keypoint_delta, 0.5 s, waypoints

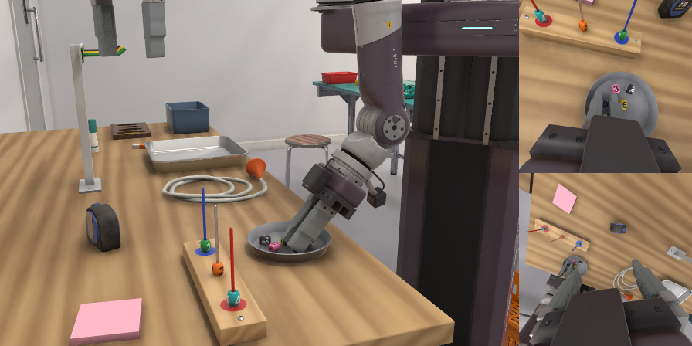R -190 27 765, 0 100 0, -81 0 59, 94. L 52 316 721, -61 77 -20, -31 0 95, 15. Camera 344, 0 28 96, 100 1 0

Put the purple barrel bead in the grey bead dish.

R500500500500500501500500501 L501503500504501487494501515
